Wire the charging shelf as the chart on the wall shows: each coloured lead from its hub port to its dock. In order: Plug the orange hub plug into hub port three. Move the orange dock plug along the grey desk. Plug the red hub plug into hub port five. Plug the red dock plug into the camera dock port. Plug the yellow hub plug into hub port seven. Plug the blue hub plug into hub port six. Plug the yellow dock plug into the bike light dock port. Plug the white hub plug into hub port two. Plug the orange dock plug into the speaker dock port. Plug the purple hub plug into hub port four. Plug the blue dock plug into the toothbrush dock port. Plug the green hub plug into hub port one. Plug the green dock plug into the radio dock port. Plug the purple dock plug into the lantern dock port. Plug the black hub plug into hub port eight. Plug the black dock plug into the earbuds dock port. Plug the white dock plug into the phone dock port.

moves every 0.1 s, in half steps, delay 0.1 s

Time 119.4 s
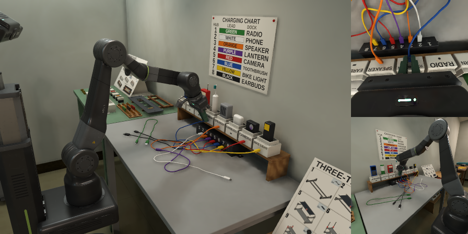C521 R542624566539590521454500589009e442537518

R505500503
R500500500
R498500500
R496500497
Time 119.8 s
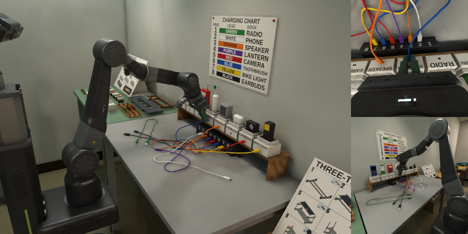C521 R542624566541589521454500589009e441537518

hold
hold
R498498500
R500498500500500500510
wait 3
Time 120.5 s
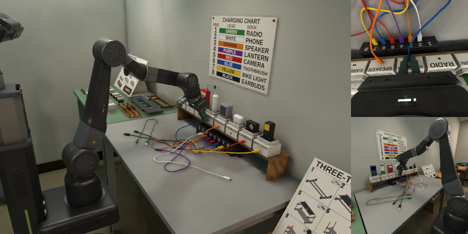C521 R542624566541589522454500589010e441537517

hold
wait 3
R485480493500502500500
R468464485500506500509
R448474485500528500500
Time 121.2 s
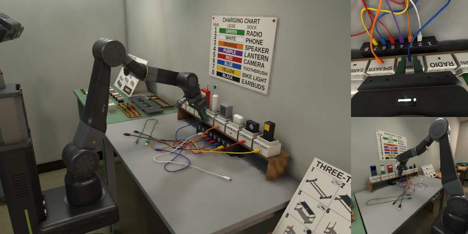C521 R540622565541589521455500589019e437535515

R433500490500552500500
R428516493500562500500
R428522491500566500500
R430524492500568500500
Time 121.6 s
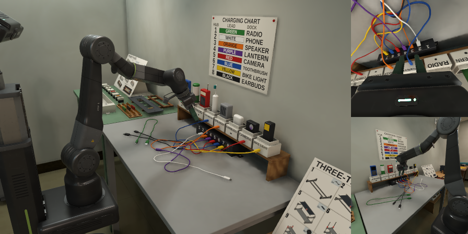C521 R526622563546589504491500600028e428533514

R428526493500568500500
R428526493500566500500
R428524493500566500500
R426524493500568500500
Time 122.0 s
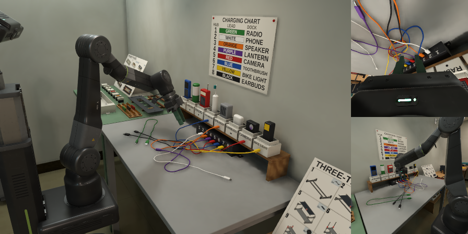C521 R511628561543588481541500591028e426533518

R424526492500568500500
R424526494502568500500
R423526496502568502500
R423524496500568502500
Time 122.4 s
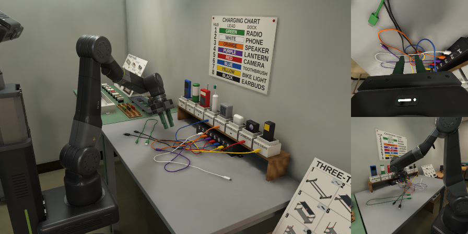C521 R494633560529588462580499560028e426535523

R423526496500568502500
R423526498502566502500
R429522499502562502500
R447516501500546502500
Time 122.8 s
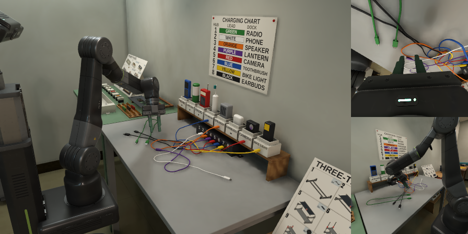C521 R477639559507588453599499514028e426536527

R465510501500530502500
R482506500502516500500
R494502499502506500500
hold
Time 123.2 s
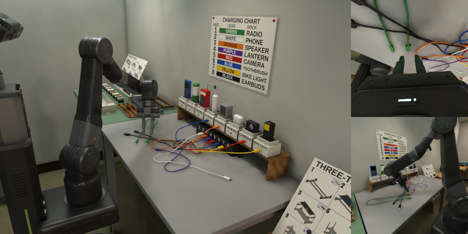C521 R471641560498588453600499494028e426536528

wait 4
R500500498
hold
hold
hold
R498510498502506500500
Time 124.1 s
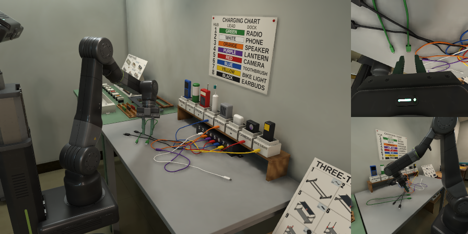C521 R471641560497588453600500494028e426536528

R499524496504510499500
R499534496504510499500
R498538498504508499500
R498532498
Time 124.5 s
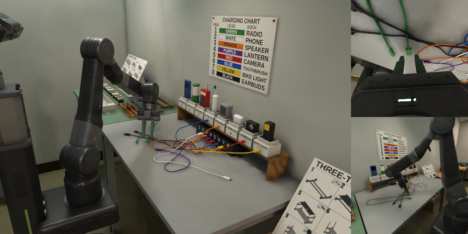C521 R471647559495589455599500488028e428537531

R498520498
R500508498
R500502500
hold
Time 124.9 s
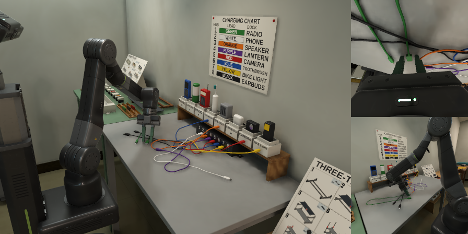C521 R471651559494590456599500487028e429538532

R498500498500500500472
hold
hold
hold
hold
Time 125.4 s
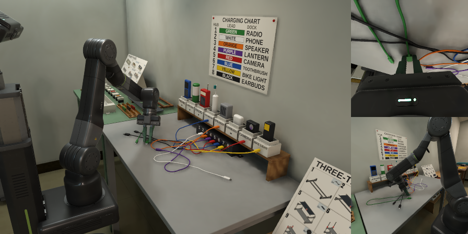C521 R471651559494590456599500487015e429538532

hold
hold
hold
R500474500
R504448501500494500500
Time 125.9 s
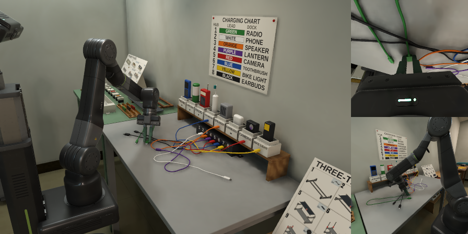C521 R471649559494590456599500487015e428538531

R514436509500474500500
R526438522498454500500
R535448530498442500500
R540458533498436500500
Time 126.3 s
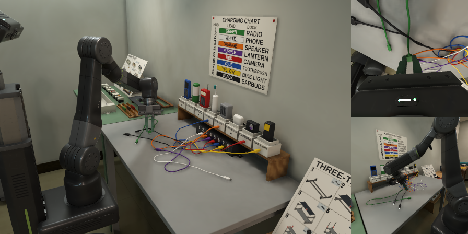C521 R476636564508589456599500517015e424536527

R541466531498434500500
R543470527500434500500
R546476524500434500500
R547482520500434498500
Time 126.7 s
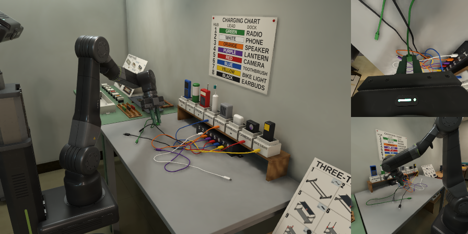C521 R486630570528589464578501563015e423535525

R548488516500432498500
R550490515500432498500
R551492513500434498500
R551494513500434498500
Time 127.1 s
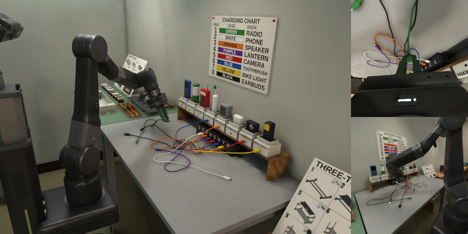C521 R497628574543589483537500593015e422533520

R551494513500434498500
R550494515500434498500
R554500515500434498500
R561506513500436498500
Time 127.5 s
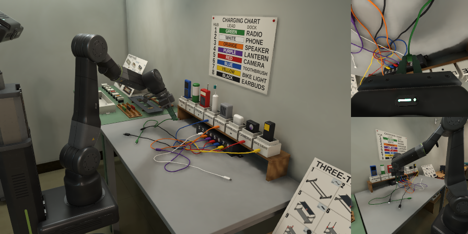C521 R508627578547588506487500599015e424533516

R573522513500448498500
R579536512500460498500
R568546508500472498500
R551548502500484498500
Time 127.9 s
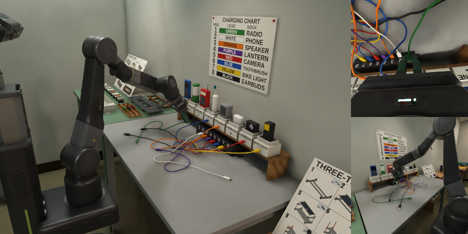C521 R524634580543588521457500590015e434536522

R533548499500492500500
R519544496
R511536498
R506528501
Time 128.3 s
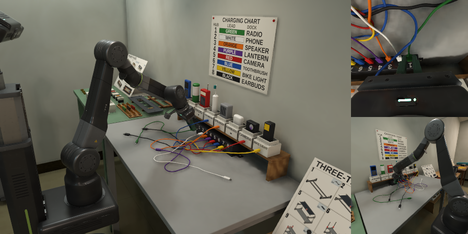C521 R530644580542588522454500589015e441539527

R502514500
hold
R498498498
hold
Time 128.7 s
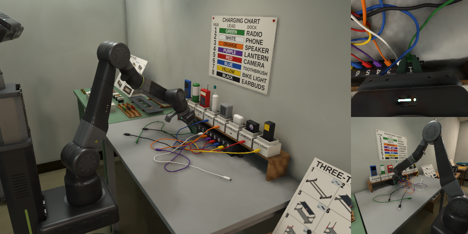C521 R530646580542588522454500589015e443540528

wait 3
R504498501503500496500
R509498504503500495500
R511498504
R511498504
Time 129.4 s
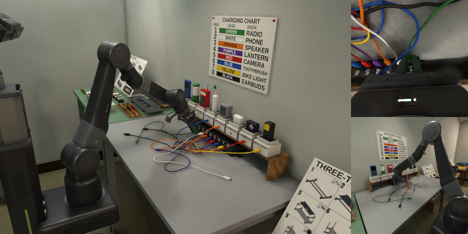C521 R531646581544587523454500589015e443541528

R511498504
R513498507
R517498508
R519498508
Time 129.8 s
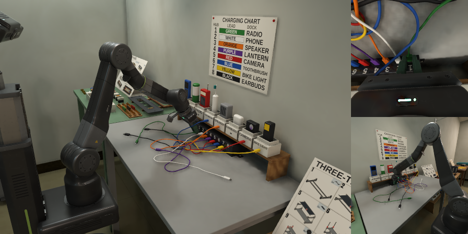C521 R533646582543587523454500589015e445542529

R517498508
hold
hold
hold
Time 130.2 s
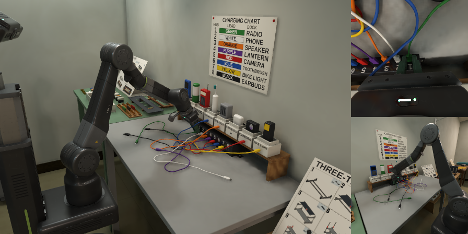C521 R534646583543587523454500589015e445542530

hold
hold
R506498501
R502498498
R498498498
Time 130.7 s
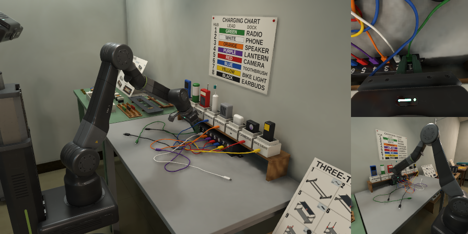C521 R534646583543587523454500589015e445542530

hold
R498498498
hold
hold
hold
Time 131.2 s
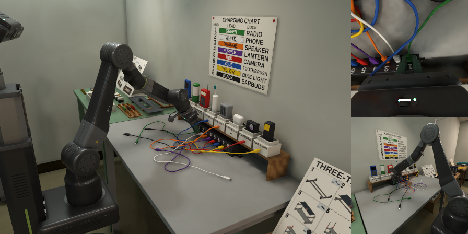C521 R534646583544587523454500589015e445542529

hold
R496496497
hold
hold
hold
R498496498500500500510
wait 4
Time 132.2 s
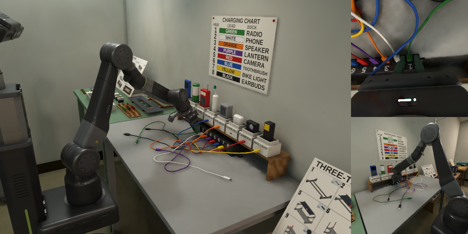C521 R534646582544587523454500589025e445541529

hold
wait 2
R500500500
hold
hold
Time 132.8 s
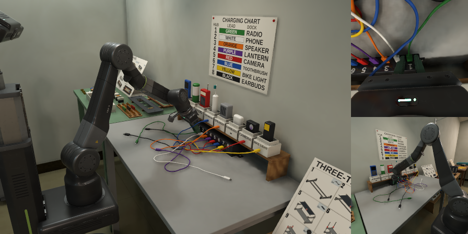C521 R534646583544587523454500589025e445542529

hold
R486476491
R470454486500506500497
R451434480500524500500
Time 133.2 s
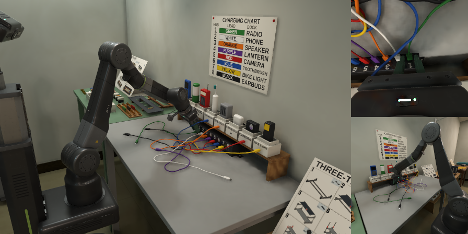C521 R531641581545586523455500589025e441539526

R437428479500544502500
R427434477500558500500
R423450476500566500500
R421474475500568502500
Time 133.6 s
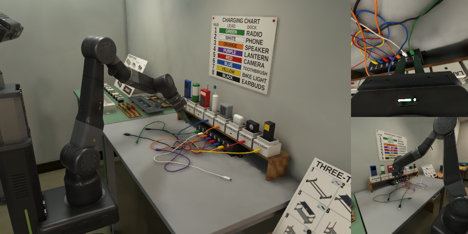C521 R516628576550587503494499600022e428534519

R422498474500568502500
R422516474500568502500
R419522475500570502500
R419524477500570502500
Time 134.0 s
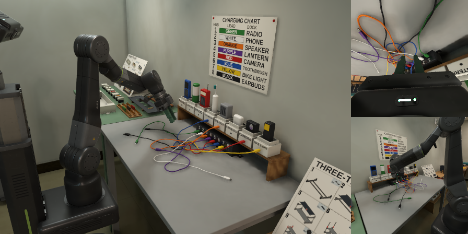C521 R499630571544587479545499589022e423534521

R419524477499568504500
R417524477499568504500
R415524476500570502500
R415524478502570502500
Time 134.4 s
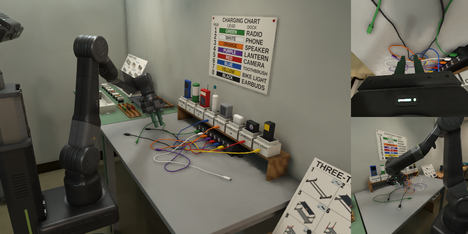C521 R481635566527587460583499555022e422535525

R414524480502568502500
R416522481502568502500
R422522484502564502500
R441516488500548502500
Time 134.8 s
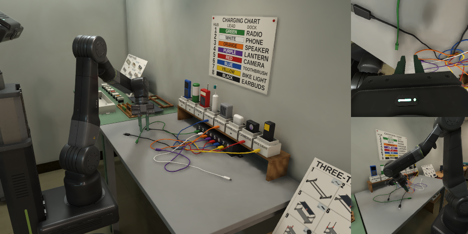C521 R463639562505588453600499509022e420535525

R461510492500530502500
R480506496500516502500
R492502498
hold
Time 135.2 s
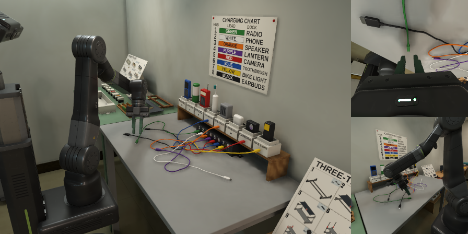C521 R458641561498588453600500494022e420535526

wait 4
R500500498
hold
hold
R498512498504504501500
R499526496506508499500
R499536496506508499500
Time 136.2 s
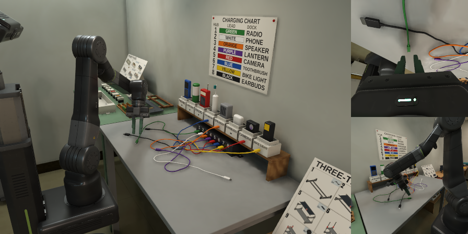C521 R458643561496589454600500492022e421535526

R498538498504508501500
R500530498
R500520498
hold
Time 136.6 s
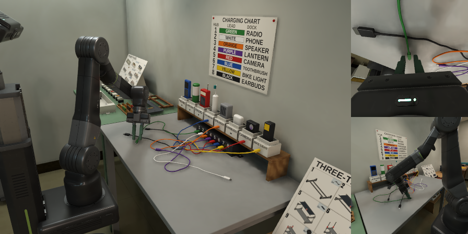C521 R458650561494590456599500488022e422536530

R500502498
hold
R500500498502500498478
hold
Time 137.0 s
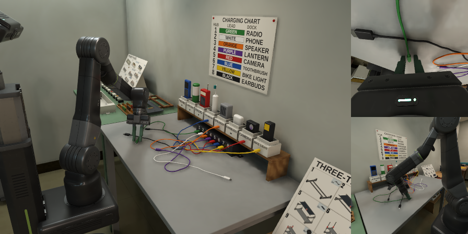C521 R458651561495590457599500488022e422536529

R498498500500500500500
hold
hold
hold
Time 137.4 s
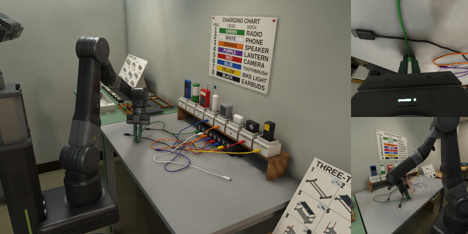C521 R458651561495590457599500488009e422536529

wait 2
R500474498
R500448498
R503426495500496500500
R510412492500488500500
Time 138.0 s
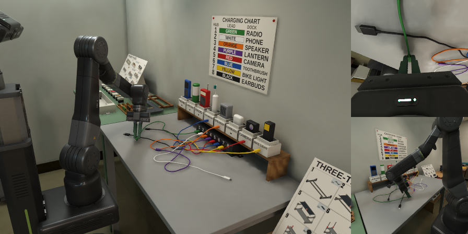C521 R458643561495590457599500488009e420534523

R526412485498468500500
R543420478498450500500
R552432476498440500500
R555444479498436500500
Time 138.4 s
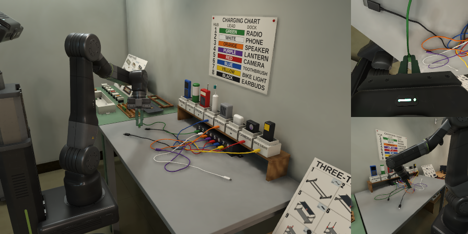C521 R465625557507590457599500516009e416531512

R560458488496434499500
R564470499496434497500
R566480508498434498500
R567488512500436498500
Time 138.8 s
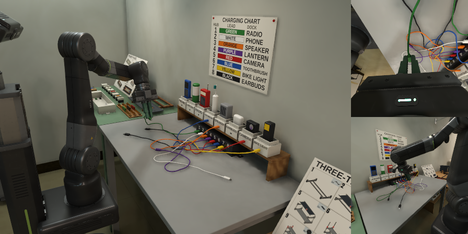C521 R478617556528589464579500561009e414530506

R569492514500436498500
R566492516498434498500
R566494518500434498500
R565496520500434498500
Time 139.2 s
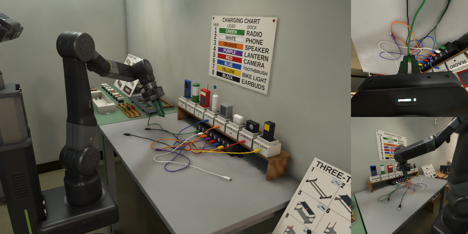C521 R493615559542589481540501592009e415530504

R565502530501434496500
R563508540501436496500
R563516550502436498500
R563522558502436498500
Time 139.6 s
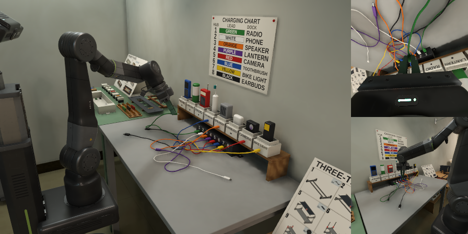C521 R507616566547588503492501600009e419531507

R563528560502444498500
R562530556502456498500
R556528544500474498500
R547524530500490500500
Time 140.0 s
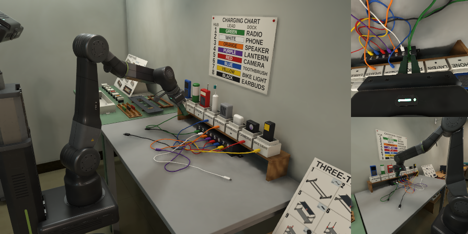C521 R521622579543588521455500590009e429534517

R535516519
R524506513
R511500506
hold
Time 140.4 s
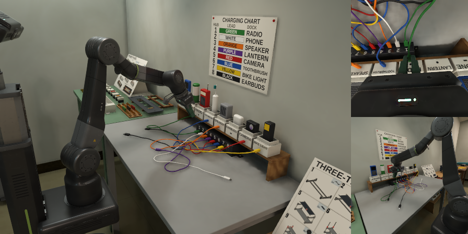C521 R528625583543588522454500589009e434536521

R500498498
hold
hold
R504498501
R509498504500500502500
